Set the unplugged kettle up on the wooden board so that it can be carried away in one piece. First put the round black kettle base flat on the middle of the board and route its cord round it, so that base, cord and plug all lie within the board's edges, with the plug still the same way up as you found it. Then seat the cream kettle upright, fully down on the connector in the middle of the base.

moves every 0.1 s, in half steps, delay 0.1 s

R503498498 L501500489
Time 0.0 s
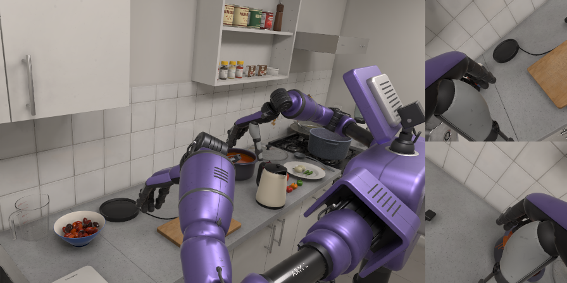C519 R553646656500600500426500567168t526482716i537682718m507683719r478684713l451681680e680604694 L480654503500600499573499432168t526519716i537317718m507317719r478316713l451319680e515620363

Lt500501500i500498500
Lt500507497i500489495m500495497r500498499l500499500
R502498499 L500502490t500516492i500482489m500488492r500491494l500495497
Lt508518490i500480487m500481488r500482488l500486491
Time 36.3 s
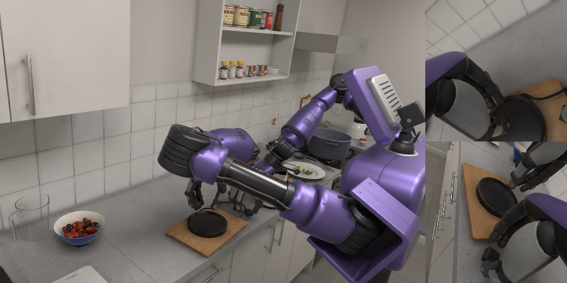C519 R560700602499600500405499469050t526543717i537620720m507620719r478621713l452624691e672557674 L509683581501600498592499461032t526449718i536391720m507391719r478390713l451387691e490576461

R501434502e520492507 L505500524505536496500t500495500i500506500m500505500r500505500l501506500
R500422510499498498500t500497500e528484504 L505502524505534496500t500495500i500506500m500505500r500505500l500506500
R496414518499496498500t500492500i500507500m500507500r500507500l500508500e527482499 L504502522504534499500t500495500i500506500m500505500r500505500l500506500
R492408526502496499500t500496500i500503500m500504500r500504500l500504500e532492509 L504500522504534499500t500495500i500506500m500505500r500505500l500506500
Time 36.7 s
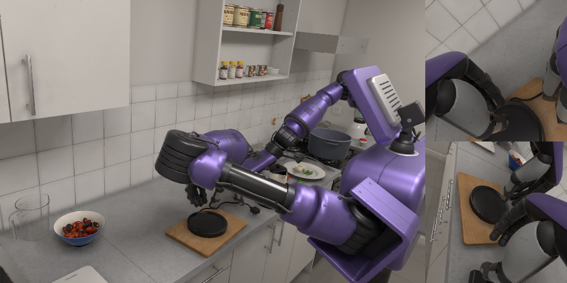C519 R559685604499600500405499468057t526540717i537624720m507624719r478625713l452628691e679553676 L510684586501600497577497437019t526443718i536398720m507397719r478397713l452395691e488578456

R490404530502496499500t500489500i500510500m500510500r500511500l500510500e530512520 L505500524505536496500t500495500i500506500m500505500r500505500l500506500
R490404536499494498500t500497500i500503500m500503500r500503500l500502500e527528529 L504504525505536496500t500495500i500506500m500505500r500505500l500506500
R492408542499494498500t500490500i500510500m500510500r500510500l500510500 L503508523503534498500t500495500i500506500m500505500r500505500
R499414548499496498500t500497501i500502500m500502500r500502500l500502500 L504510522503534498500t500495500m500505500r500505500
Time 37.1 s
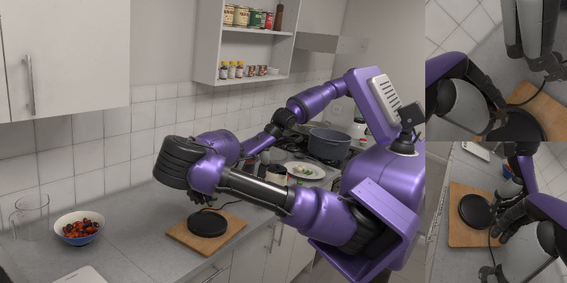C519 R557664612499600500407499464075t526532717i537633720m507633719r478634713l452637691e689549678 L510685592502600495556495418005t527436718i536405720m507404719r478403713l452403692e487581452

R511422557499496498500t500490501i500510500m500510500r500510500l500509500e530544535 L507514520503534498500t500495500m500504500r500504500
R518428567499496498500t500497500i500502500m500502500r500502500l500502500e533542533 L506516521503532498500t500495500
R521434574499496498500t500490500i500510500m500510500r500510500l500510500e531542531 L506516518503528498500t500495500
R526440581499494498500t500497500i500502500m500502500r500502500l500503500e527544529 L504514515503524498500t500495498i500504498m500502499
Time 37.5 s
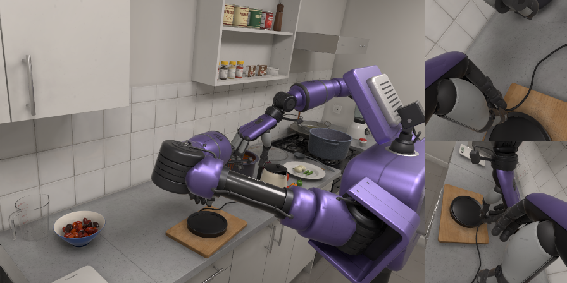C519 R559647625499600500408499460091t526524718i537640720m507641719r478642713l452645691e700553684 L511689596502600493532493406000t527431718i536408720m507408719r478408713l452404691e486584453

R532446581t500490500i500510500m500510500r500510500l500509500 L503508510504518499500t501488496i500507497m500504498
R536452580500496497500t500497500i500503500m500503500r500503500l500502500 L504504505504510499500t501487495i500508497
R544460580t500490500i500510500m500510500r500510500l501505500e523534520 Lt500494498i500504499m500501500
R551468580502496496500t500484500i500515500m500515500r500515500l501511496e525528516 Lt499500500i500502500m500498501
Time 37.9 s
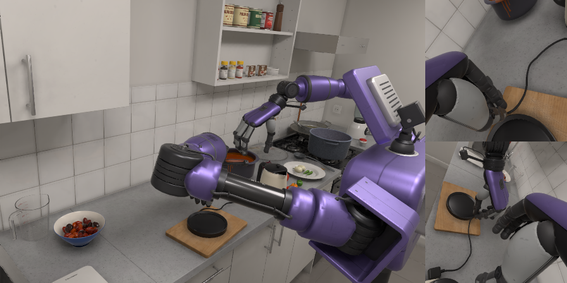C519 R567635645498600499410498456109t526514718i537650720m507650719r478651713l452653691e716561691 L511691599502600493520493402000t527427717i537408720m507411718r478408713l452404691e486587453

R558480579t500477500i500523500m500523500r500521499l500517494e528532517 Li500502499
R564488580500498497500t501480500m500522500r500522500l499520492e529534515 L503500498500500500500
R568492582499498496500t500487499r500514500e531534514
R568490579501498494500i500506499e524532512 Lt500498499
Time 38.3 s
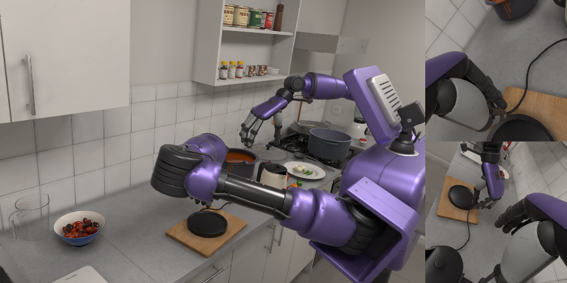C519 R578632661497600499411497454158t526489718i537672720m507675720r478676713l452674684e727566693 L511691599502600494520494402000t526429717i537408719m507410719r478408713l452404691e486587453

R559492571502498496500e512524509
R548494556501498494500t500499500e500518507
R535496539502498493500e486510505 L502498499
R522498526e475504504
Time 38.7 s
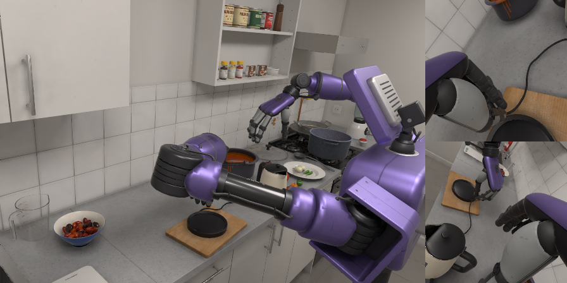C519 R589631675497600499412497452166t526486717i537677719m507678720r478679713l452676683e739573695 L511691599502600494521494402000t526429717i537408719m507410719r478408713l452404691e486587453

R510498510e467498503
hold
hold
R503498498
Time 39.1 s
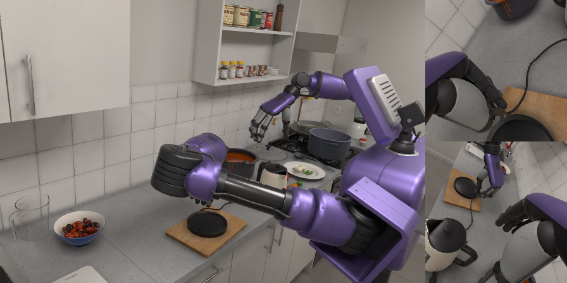C519 R591631677500600500412500452165t526486717i537677719m507678720r478679713l452676683e740573695 L511691599502600494521494402000t526429717i537408719m507410719r478408713l452404691e486587453

hold
R504498499500500500500
L503500498
R502498499 L505500496503502500500
L508504494506506501500
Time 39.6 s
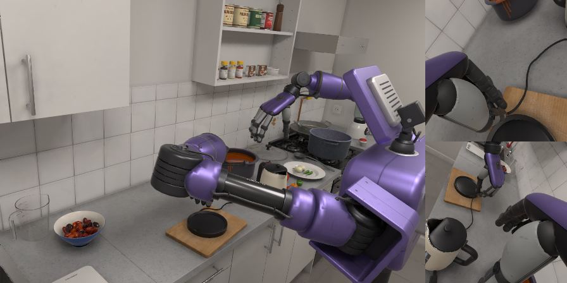C519 R592631677500600500412500452165t526486717i537677719m507678720r478679713l452676683e740573695 L511691599502600494521494402000t526429717i537408719m507410719r478408713l452404691e486587453

L508506491508510501500
R502498496 L508512491511508501500
L508514494513506500500
L504516499510502500500e496524505
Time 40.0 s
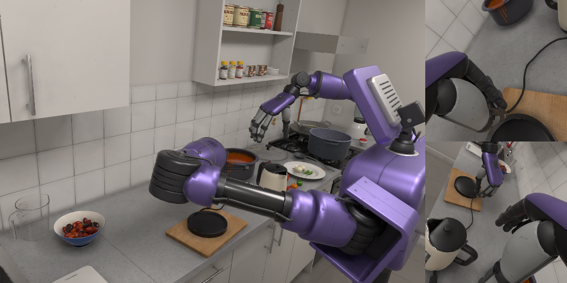C519 R591631677500600500412500452165t526486717i537677719m507678720r478679713l452676683e739573695 L513693598500600501514501401000t526429717i537408719m507410719r478408713l452404691e485592447

L499516506506494501500
L499514511503488500500i499504500m500501500r500504500l500503500
L497510512502484499500t501490497i499509498m500503499l500504500
L494508515502482499500t502482494i499513496m500505498
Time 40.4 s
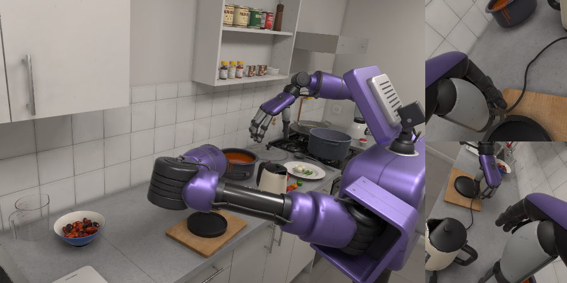C519 R591631677500600500412500452165t526486717i537677719m507678720r478679713l452676683e739573695 L512696600499600505518505402000t526429717i537408720m507410719r478409713l452405691e484593447

L494510515501480502500t502478493i499514495m500505498
L495514514501482502500
L499516511501486502500
L499516508500490503500
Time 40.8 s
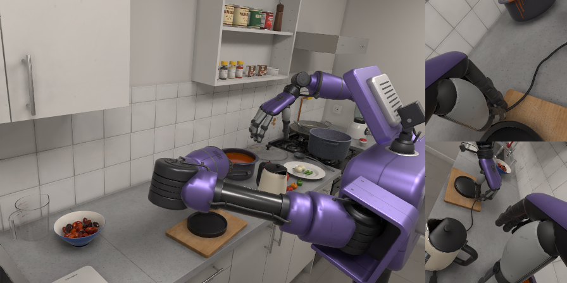C519 R591631677500600500412500452165t526486717i537677719m507678720r478679713l452676683e739573695 L510698604499600506533506406000t526427717i538410720m507413718r478412713l452408691e484596452

L499516506500494503500i498515495m501504499
L501512504500496500500
L501506502t503480493
Li498515494m500502499
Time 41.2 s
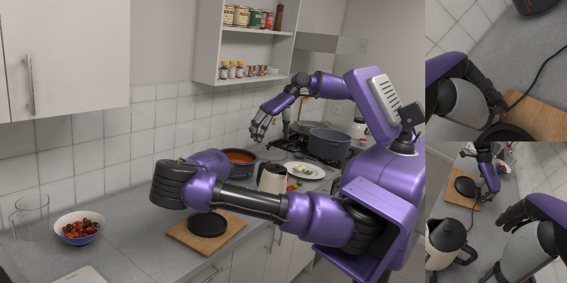C519 R591631677500600500412500452165t526486717i537677719m507678720r478679713l452676683e739573695 L509702605499600505539505408000t526427717i538411720m508416717r478412713l452408691e484599456

L503502498501500502500
hold
hold
L502496499e503498520
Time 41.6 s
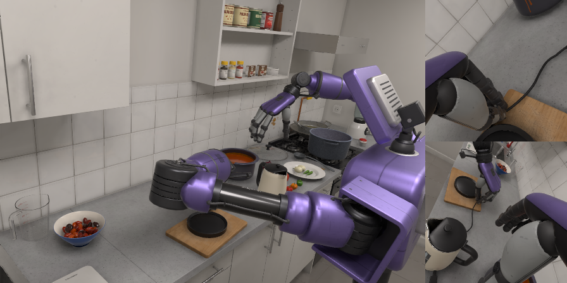C519 R591631677500600500412500452165t526486717i537677719m507678720r478679713l452676683e739573695 L510702605498600506539506408000t526427717i538410720m507415717r478412713l452408691e484599456

L504486499i498514495
L511472501500498500500t502486495i498509496m500498500r500497500l500498500
L522458506500494500500t501496499i499498500m500495501r500495500l500496500
L541446511500488500500t500511500i500490499m500484502r500488499l500488500
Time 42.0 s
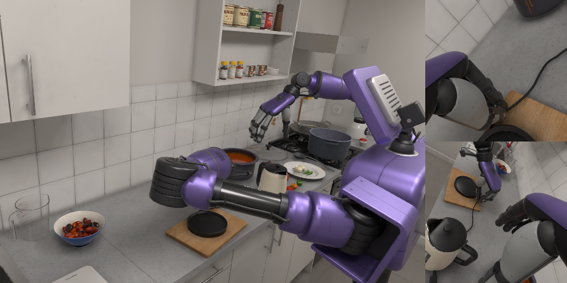C519 R591631677500600500412500452165t526486717i537677719m507678720r478679713l452676683e739573695 L510699606498600506540506408000t526426717i537410720m507414718r478411713l452408691e484596456

L559442515499482498500t500505501i500493501m500492502r500495500l500494500e513470563
L580446522499478498500t501513501i500486502m500488501r500490500l500490500e520470588
L592456525499474498500t500505501i500497499m500497500r500496501l500496500e526474606
L602474528497474500500t500512500i500492498m500489500r500488500l500489500e531482620
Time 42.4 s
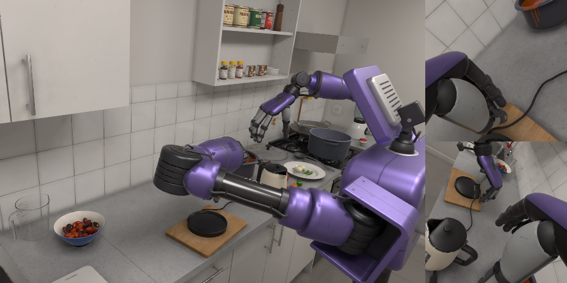C519 R591631677500600500412500452165t526486717i537677719m507678720r478679713l452676683e739572695 L524686610500600508554507416011t526436718i537396722m507400719r478399712l452396691e488588470

L604486531497476500500t500517500i500486498m500484500r500486500l501487500e539488626
L610494532499478498500t500522500i500478500m500482499r501484500l501485500e544496627
L610498532499478498500m500484500r500484500l500485500e552500627
L610500532499478498500l499489500e559504626
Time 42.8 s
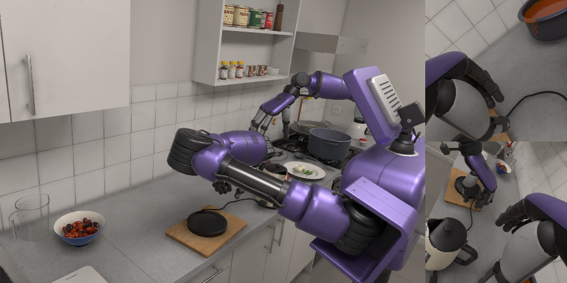C519 R591631677500600500412500452165t526486717i537677719m507678720r478679713l452676683e739573695 L543684616500600509569507428043t526453718i537383719m507384719r478385713l453382691e494586489

L607502529499478498500e563506618
L601504526499480498500e564510607
L591506521502484499500
L575508516502488499500
